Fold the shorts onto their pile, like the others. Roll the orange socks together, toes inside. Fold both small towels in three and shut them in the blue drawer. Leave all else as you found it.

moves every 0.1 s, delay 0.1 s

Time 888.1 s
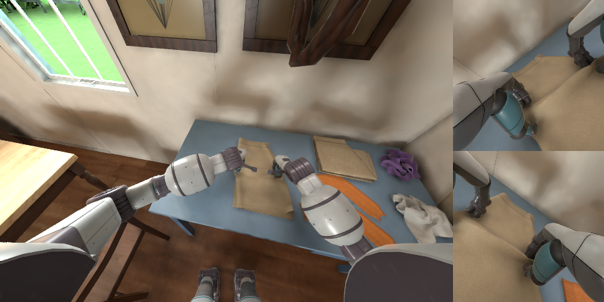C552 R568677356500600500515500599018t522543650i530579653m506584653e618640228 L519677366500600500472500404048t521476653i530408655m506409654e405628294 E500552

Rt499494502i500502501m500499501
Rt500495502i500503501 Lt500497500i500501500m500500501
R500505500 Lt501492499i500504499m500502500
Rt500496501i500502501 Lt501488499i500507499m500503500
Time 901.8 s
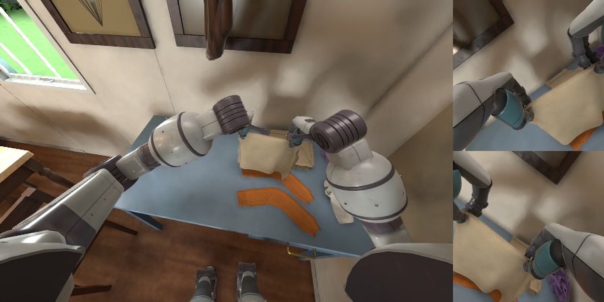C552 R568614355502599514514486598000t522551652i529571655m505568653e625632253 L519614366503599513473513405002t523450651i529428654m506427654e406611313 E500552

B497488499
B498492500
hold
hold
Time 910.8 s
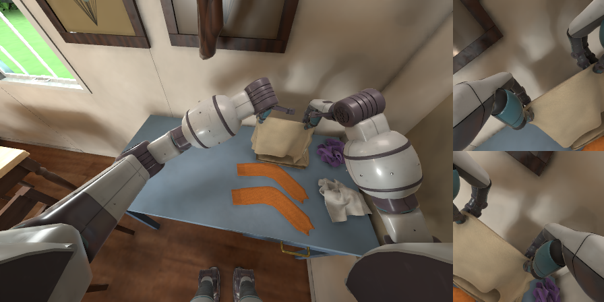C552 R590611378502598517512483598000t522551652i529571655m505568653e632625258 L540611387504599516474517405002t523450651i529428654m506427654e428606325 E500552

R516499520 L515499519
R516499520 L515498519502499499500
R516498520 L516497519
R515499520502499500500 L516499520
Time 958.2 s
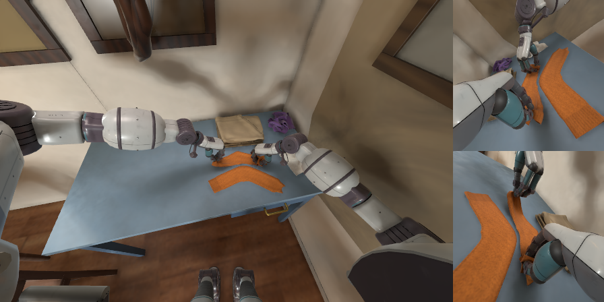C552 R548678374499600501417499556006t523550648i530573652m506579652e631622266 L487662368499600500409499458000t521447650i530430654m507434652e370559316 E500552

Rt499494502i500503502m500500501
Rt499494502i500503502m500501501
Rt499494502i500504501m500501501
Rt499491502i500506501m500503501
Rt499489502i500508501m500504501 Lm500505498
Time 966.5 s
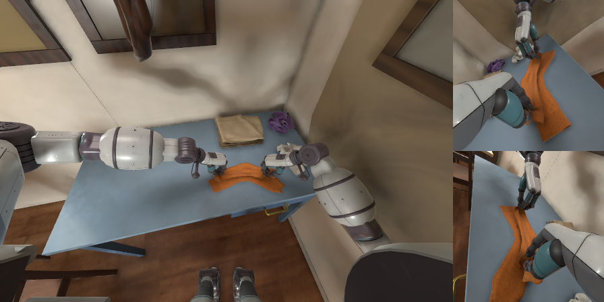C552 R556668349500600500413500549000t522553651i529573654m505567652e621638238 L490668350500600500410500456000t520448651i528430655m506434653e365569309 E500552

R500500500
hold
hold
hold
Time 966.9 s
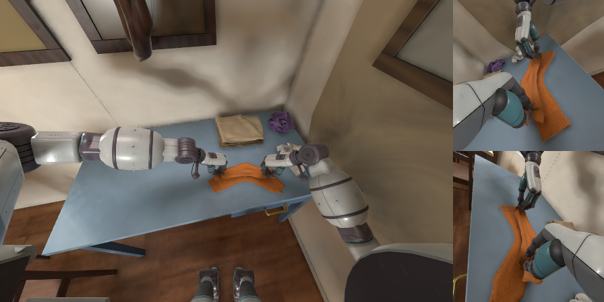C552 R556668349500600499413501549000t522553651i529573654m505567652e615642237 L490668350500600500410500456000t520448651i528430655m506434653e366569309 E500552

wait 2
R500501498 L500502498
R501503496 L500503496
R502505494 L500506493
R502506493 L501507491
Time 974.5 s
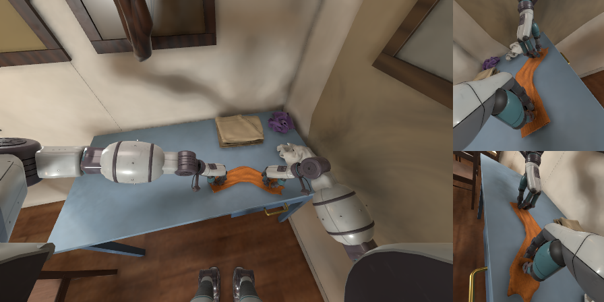C552 R558676339500600500413500549006t521546652i530572654m506572654e616642225 L490676341500600500411500455003t521453653i530429654m506430654e364577304 E500552

R503500499t500493501i500505501m500507501 L498500499t500506500i500495500m500493500
R503500499t500499500i500501500 L497500499t501500500i500499500m499497500
R502501499t500497500i500504500m500506500 L497500499t500503500i500497500m500496500
R502500499t500500499i500501500m500503500 L497500499t500501500i500499500m500499500
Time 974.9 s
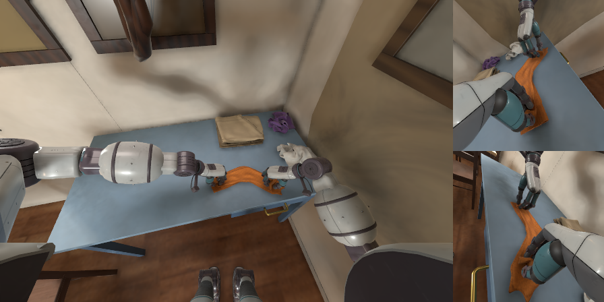C552 R559676338500600500413500549019t521538654i530577655m506578655e616641224 L489676340500600500411500455014t521459653i530425655m506424654e363577303 E500552

R503500499t500497500i500504500m500505500 L497500499t500504500i500496500m500496500
R503500499t500499500i500501500m500503500 L497500498t500501500i500499500m499500500
R502501498t500495500i500504500m500503500 L497500498t500504500i500496500m500497500
R502501498t500498500i500502500m500499500 Lt500501500i500499500m500499500
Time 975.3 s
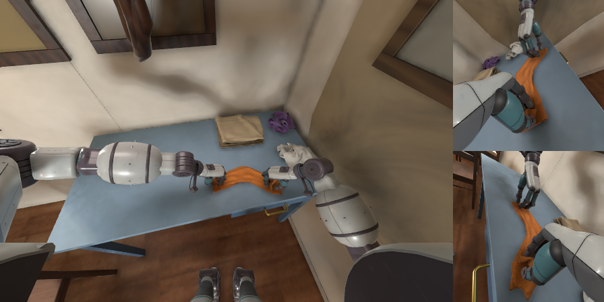C552 R560676338500600500413500549025t521536653i530580655m506583655e617641223 L488676340500600500411500455019t521462654i530422655m505422655e362576302 E500552

R502500498t500495500i500506499m500502500 L497501499t500504500i500496500m500496500
R503500499t500498500i500502500m499500500 L497500499t500501500i499500500m500499500
R503500499t500495500i500504500m500504500 L497500499t500504500i500497500m500497500
R503500499t500493500i500505500m500507500 L498500499t500506500i500494500m500494500
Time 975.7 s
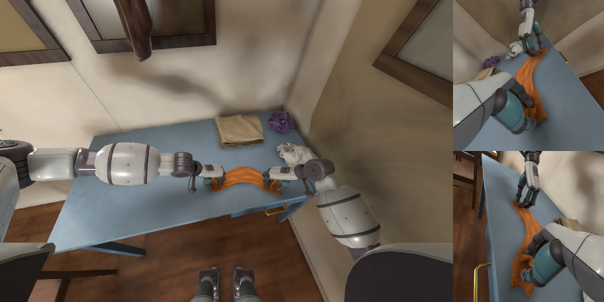C552 R561676337500600500413500549032t521532653i530585655m505585655e618640222 L486676339500600500411500455025t521464653i530419655m506419655e361576301 E500552

Rt500493500i500506500m500509500 Lt500510500i500491500m500491500
Rm500508500 Lt501509500i500492500m500491500
Rm500502500 Lm500495500
Rm500499500
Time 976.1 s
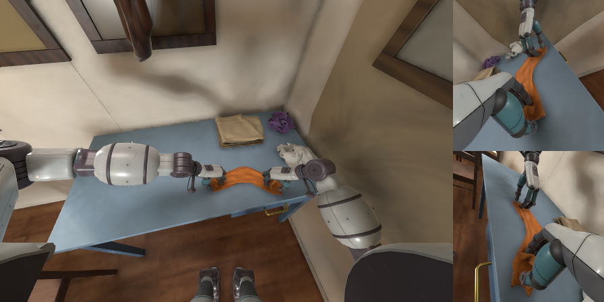C552 R562676337500600500413500549047t521525653i530591655m506594655e618640222 L486676339500600500411500455043t521474654i530410655m506410654e361576301 E500552

Rm500497500 Lt500501500
hold
Rm500499500
hold
R500496500 L500496500
R500489500 L500490500
R500482500500501500500 L500482500e497488503
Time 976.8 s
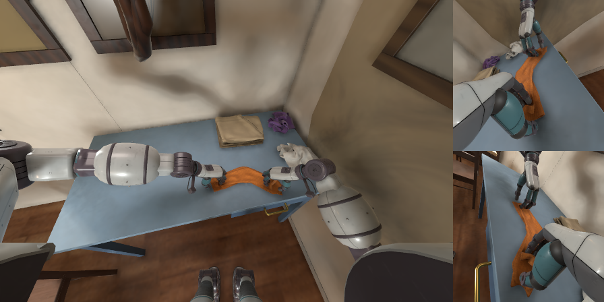C552 R562676337500600500413500549046t521525653i530591655m506591655e618640222 L486676339500600500411500455046t522476654i530409655m506409654e361576301 E500552

R501478499500503500500 L500478499500501500500
R505476498500506500500e501499498 L499477500500502500500
R510476497500510500500e500499493 L497476501500502500500
R517478495500512500500e501498487 L495478502500503500500
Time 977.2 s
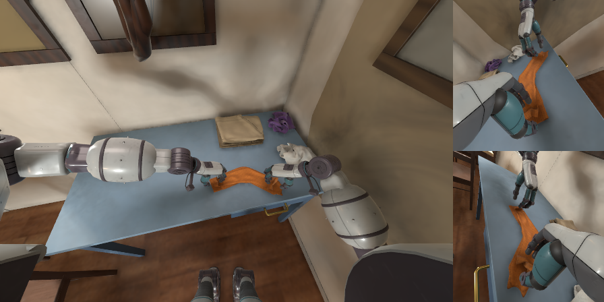C552 R562667336500600500415500552046t521525653i530591655m506591655e620639222 L486668338500600500410500456046t522476654i530409655m506409654e359570301 E500552

R524481492499513500500e504496482 L494481500499503500500
R531484491500512500500e506493480 L493483501500503500500
R534489490500512499500e506493477 L492487502500503500500
R532494491500510499500e505493479 L492493501500503500500
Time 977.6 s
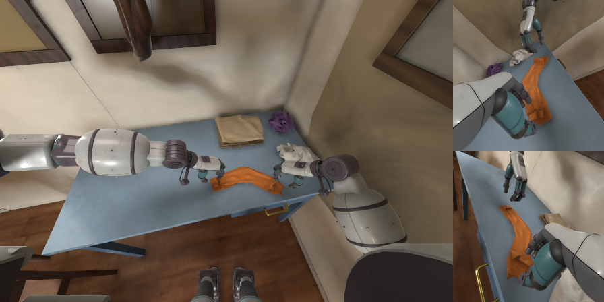C552 R571659334500600500425499566046t521525653i530591655m506591655e621638216 L484659339500600500409500459046t522476654i530409655m506409654e357563301 E500552

R526496493500508500500e503495483 L493495502
R517498496500504500500e502496490 L495498501499501501500
R508501497 L498501500499501501500
hold
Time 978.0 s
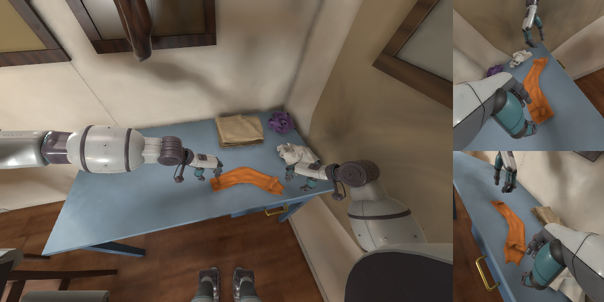C552 R582658331499600500433499574046t521525653i530591655m506591655e622635208 L481657340500600500407500462046t522476654i530409655m506409654e355560300 E500552

hold
hold
R503499496500502500500 L506499502500502500500t500501500i500498500m500498500
R507499492500504500500 L514498503500504500500t500504500i500496500m500496500
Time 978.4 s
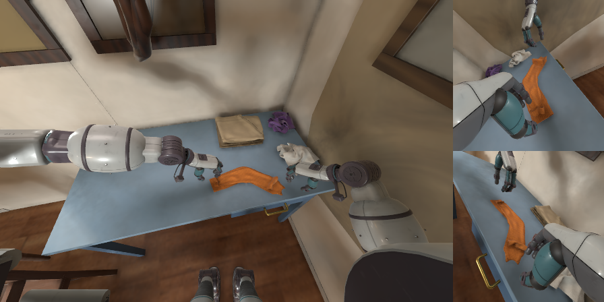C552 R582658331500600500433500574046t521525653i530591655m506591655e622635208 L481658340500600500407500463046t522476654i530409655m506409654e355560301 E500552

R513499487500506500500 L524498505500506500500i500496500
R517499484500508500500 L530498505500508500500
R520498480500509500500 L537498506500511500500
R520498478500510499500 L540498506500512500500e535494535
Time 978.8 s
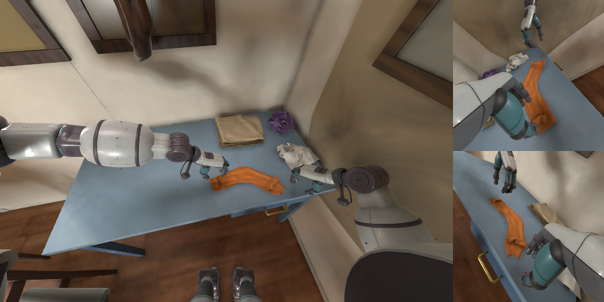C552 R587657326500600500439500579046t521525653i530591655m506591655e622634201 L489657341500600500405500470053t521479653i530405655m505405654e362560308 E500552

R519498478499511499500 L542498505500512499500e538494535
R519499479499511500500 L541499503500512499500e538495532
R518500480500511500500 L541500502500512500500
R517500481500511500500 L541499502500512500500
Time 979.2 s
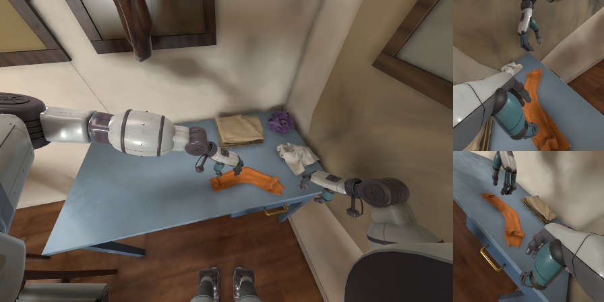C552 R595656318500600500451500587046t521525653i530591655m506591655e618633189 L505656343500600500401500486054t521479653i530405655m505405654e376558322 E500552

R516500482500511499500e482500476 L540498501500512500500
R515499482500510499500e482500478 L540499500500512499500
R513500483500510500500 L543500498500513499500
R512501484499509500500 L546502496500513500500e546506520
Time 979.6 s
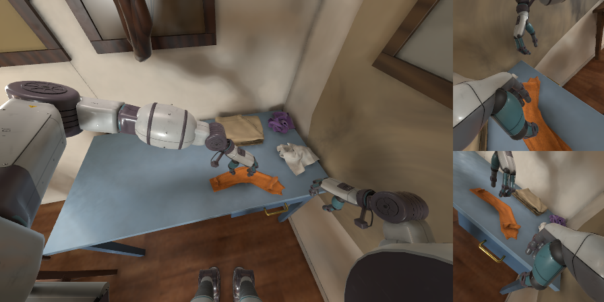C552 R601656310500600500465500593046t521525653i530591655m506591655e611632179 L521656344500600500400500503054t521479653i530405655m505405654e392557332 E500552

R511501485500509500500 L549503494500514500500e549507519
R511502486500509499500 L550504493500514500500e550510516
R510503485500509499500 L549507490500514500500e549516512
R509501487500509499500 L545507490501513499500e546516509
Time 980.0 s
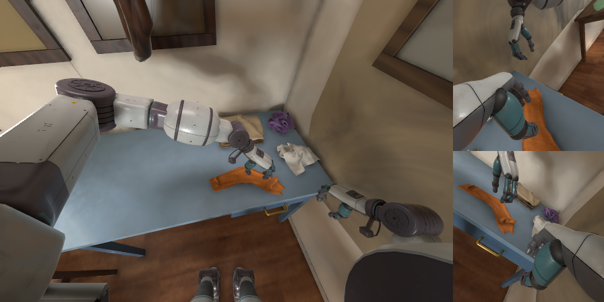C552 R606657304500600500477500597046t521525653i530591655m506591655e604632171 L540657342500600499403500523054t521479653i530405655m505405654e412561340 E500552

R508501487500509500500 L537509491500513499500
R509502487500509500500 L528512492500513500500
R508501488500508500500 L518515496500510500500
R508500490500506500500 L509518498501506500500
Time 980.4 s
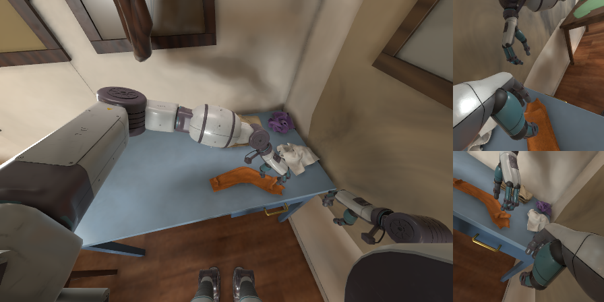C552 R610657298500600500489500599046t521525653i530591655m506591655e597632165 L556661338500600499408500540054t521479653i530405655m505405654e428568342 E500552

R506500492500504500500 L503521498
R504500494500503500500 L501519499e504510498
L500513500500500499500e502506498
hold
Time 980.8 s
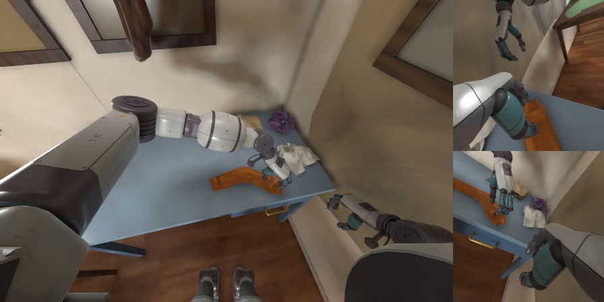C552 R612657295500600500496500600046t521525653i530591655m506591655e594631162 L559668337500600500411500545054t521479653i530405655m505405654e433574341 E500552

hold
L500500499
hold
L500503500
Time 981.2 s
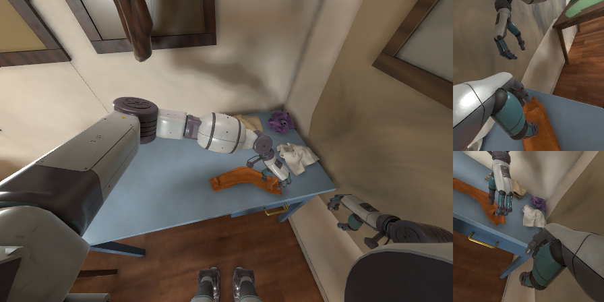C552 R613657295500600500497500600046t521525653i530591655m506591655e593631162 L559670338501600500411501545054t521479653i530405655m505405654e433575341 E500552

L500509500
L500515500
L500517500
L500514500
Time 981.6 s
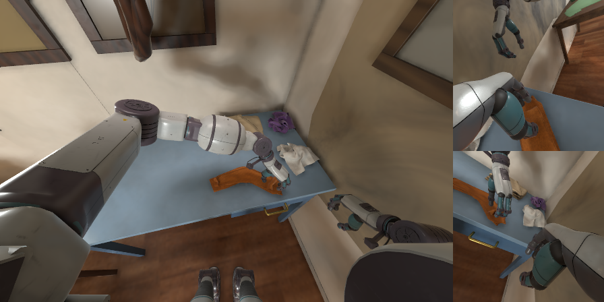C552 R613657295500600500497500600046t521525653i530591655m506591655e593631162 L559673337501600500411501545054t521479653i530405655m505405654e433577340 E500552

L500509500
L500504500
L500503500
L500503500
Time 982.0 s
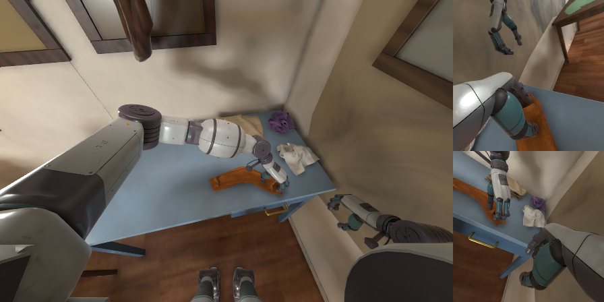C552 R613657295500600500497500600046t521525653i530591655m506591655e593631162 L559677338501600500411501545054t521479653i530405655m505405654e434580339 E500552

L500504500
L500503500
hold
hold
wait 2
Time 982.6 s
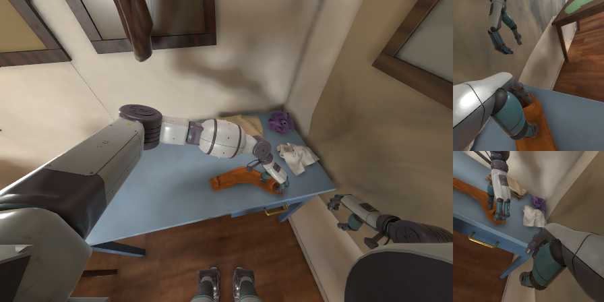C552 R613657295500600500497500600046t521525653i530591655m506591655e594631162 L559677338500600501411500545054t521480653i530405655m505405654e434580340 E500552

Lt500499499
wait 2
Lt500499500m500499500
Li500502499m500502500
Li500501500m501500500
L499502500t500496500i500503500m500501500
Lt500499500i500501500m500501500
L498502501t500496501i500504500m500505500
Lt500496501i500505500
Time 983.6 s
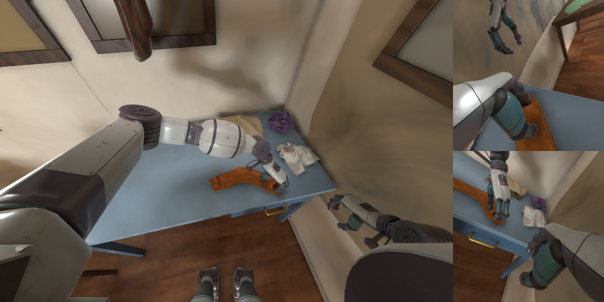C552 R613657295500600500497500600046t521525653i530591655m506591655e594631162 L558677338500600501411500545051t521479653i530407655m506406654e434580339 E500552

L498502501t500494500m500505500
Lt500492500i500505500m500505500
Lt500493500i500505500m500505500
L499503500t500491500i500505500m500505500
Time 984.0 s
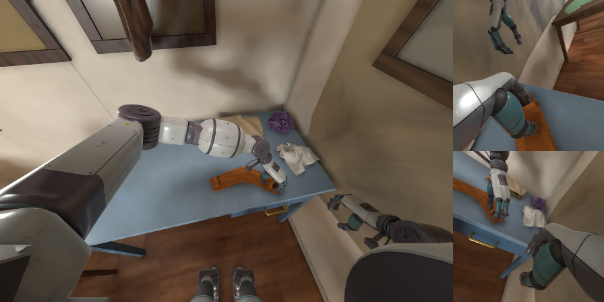C552 R613657295500600500497500600046t521525653i530591655m506591655e594631162 L558677338500600501411500545040t521474653i530413655m506413654e434580339 E500552

L499503500t500494500i500505500m500505500
L498503500t500494500i500505500m500505500
Lt500493500i500505500m500505500
L499503501i500505500m500505500
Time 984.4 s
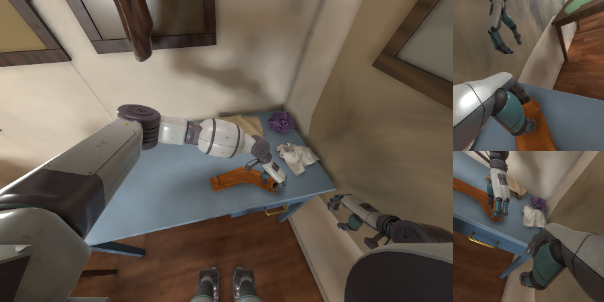C552 R613657295500600500497500600046t521525653i530591655m506591655e594631162 L558677338500600501411500545031t521469654i530419655m506418654e433580339 E500552

L499503501t501492499i500505500m500505500
L499503501499500500500t501493499i500505500m500505500
L499502500t500493499i500506500m500505500
L499502500t500495500i500506500m500505500
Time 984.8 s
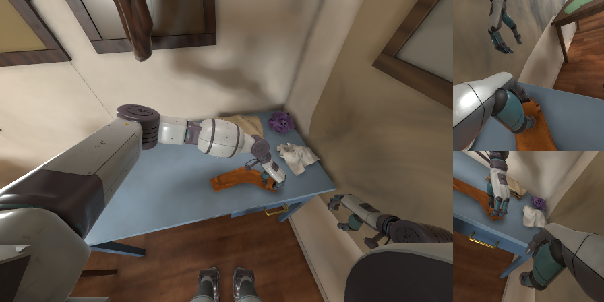C552 R613657295500600500497500600046t521525653i530591655m506591655e594631162 L557677339500600500411500545017t521463653i530425655m506425655e433580339 E500552

L498503500t500495500i500506500m500505500
Lt500495500i500506500m500505500
Lt500494500i500506500m500505500
Lt500494500i500507500m500506500
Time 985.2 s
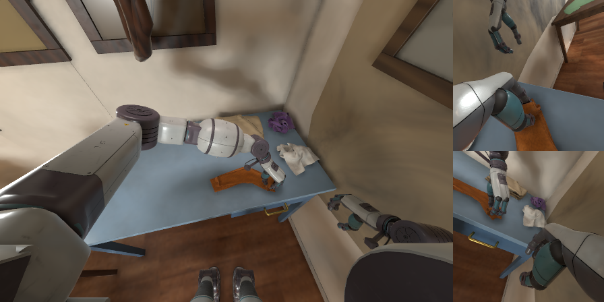C552 R613657295500600500497500600046t521525653i530591655m506591655e594631162 L557677339500600500411500545007t521459654i530432655m506431655e433580339 E500552

Lt501498500i500507499m500506500
Lm500506499
Lt501492498i500506498m500502499
Lt501485496i499510497m500503498
Lt502479494i499513495m500505497
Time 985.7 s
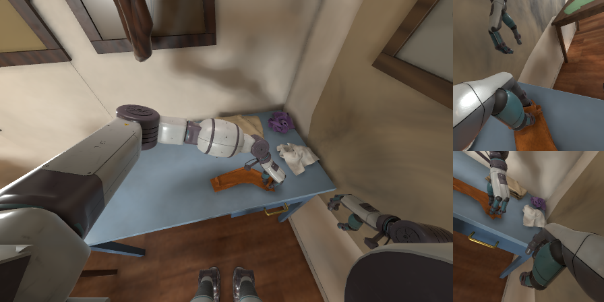C552 R613657295500600500497500600046t521525653i530591655m506591655e593631162 L557677339500600500411500545003t521459654i530436655m506436655e432580339 E500552

Lt502477493i499514495
Lm501506497
Li499513495
hold
L499503500
L499501500500500501500
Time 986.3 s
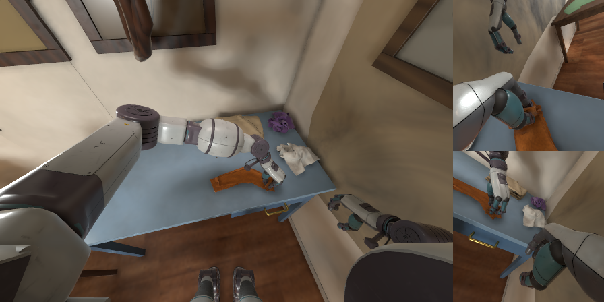C552 R613657295500600500497500600046t521525653i530591655m506591655e594631162 L557677339500600500411500545001t521458654i530437655m506436655e432580339 E500552

L498498501501500502500
L497493501502500504500
L496488502503500505500
L496485502503500506500
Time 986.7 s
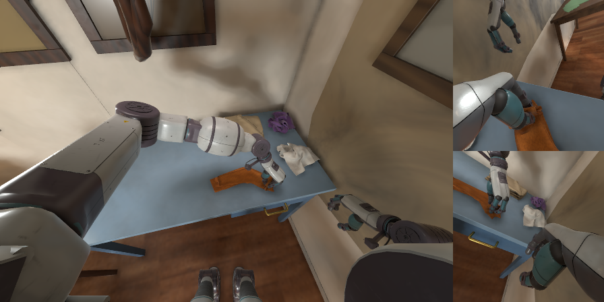C552 R612657295500600500497500600046t521525653i530591655m506591655e593631162 L556676339497600502411497545001t521458654i530436655m506436655e433577340 E500552

L496487502503500507500
L497489501504500508500
L497491502504500508500e515476508
L497492502504500508500
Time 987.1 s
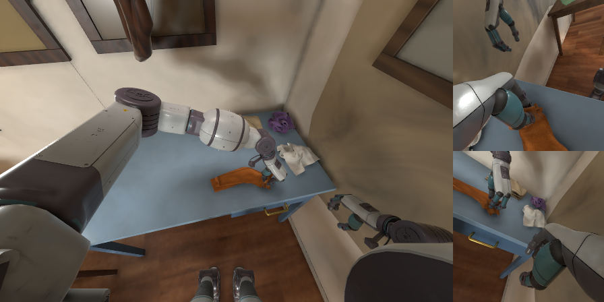C552 R613657295500600500497500600046t521525653i530591655m506591655e594631162 L554671340488599506412486545001t521458654i530437655m506436655e436569343 E500552

L497493502504500508500
L498493501504500508500
L497494501504500508500
L498495501504500508500
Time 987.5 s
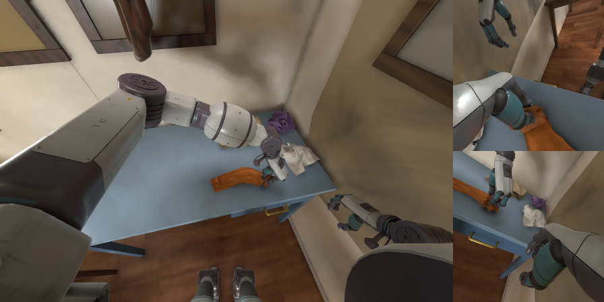C552 R613657295500600500497500600046t521525653i530591655m506591655e594631162 L552667341476596513414473543001t521458654i530437655m506436655e442560345 E500552

L498495501504500508500
L499496501504500508500
L498496501504500508500
L499497500503500508500
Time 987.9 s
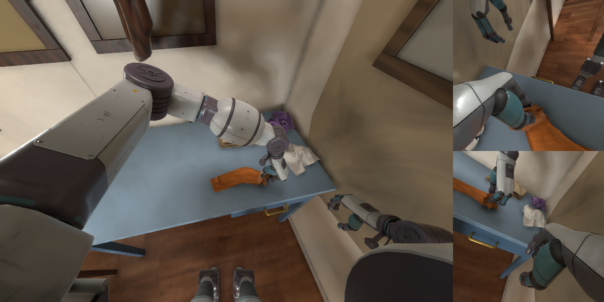C552 R612657295500600500497500600046t521525653i530591655m506591655e594631162 L551665342466592518418461542001t521458654i530437655m506436655e448555346 E500552

L499497501504500508500
L499498501504500508500
L499498500504500508500e517496499
L499499501504500508500e515502499
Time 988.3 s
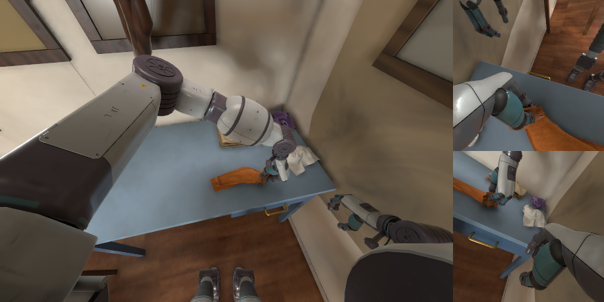C552 R612657295500600500497500600046t521525653i530591655m506591655e594631162 L549664342456587522422451539001t521458654i530437655m506436655e455551347 E500552

L500500500504500508500e515505498
L500501500504500508500e515507498
L501501499504500508500e515507497
L501503499504500508500e516509497
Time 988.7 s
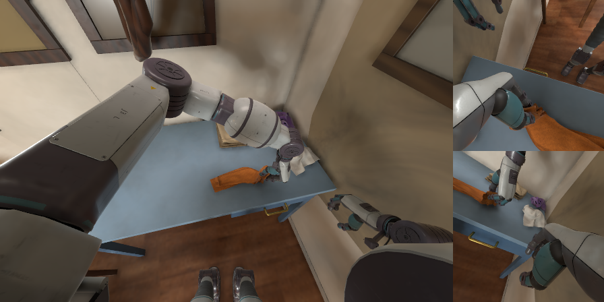C552 R613657295500600500497500600046t521525653i530591655m506591655e594631162 L549664342447580527428441536001t521458654i530437655m506436655e461552346 E500552

L501503499504501508500e516509497
L501503500504501508500e516509497
L501504499505500508500e516511496
L501505499504500507500e515512495
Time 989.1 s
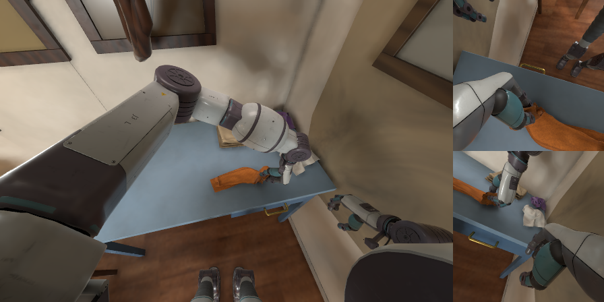C552 R612657295500600500497500600046t521525653i530591655m506591655e593631162 L549665342440574531435432534001t521458654i530437655m506436655e466556345 E500552

L501504499504500506500e513511495
L501503500503500505500e509511496
L501504499502500504500e506513497
Le503509498
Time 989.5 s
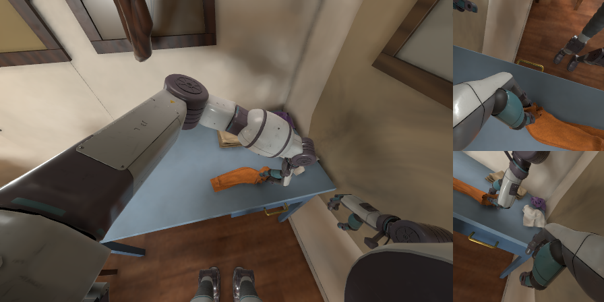C552 R612657295500600500497500600046t521525653i530591655m506591655e593631162 L549666342433566534441425530001t521458654i530437655m506436654e471560343 E500552

L500500500501500501500
hold
hold
hold
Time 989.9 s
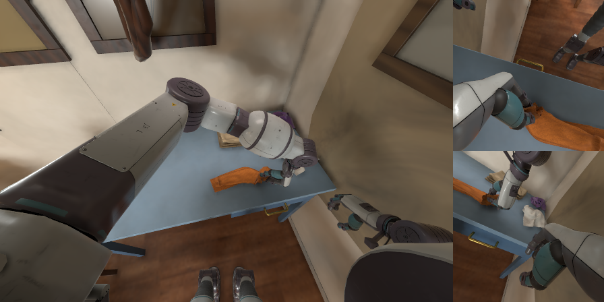C552 R613657295500600500497500600046t521525653i530591655m506591655e594631162 L549666342432565535442424529001t521458654i530437655m506436654e472562343 E500552

hold
L500501500
L500503500e496507499
L500506500499501499500e492514499
L500509499498501497500e489519498
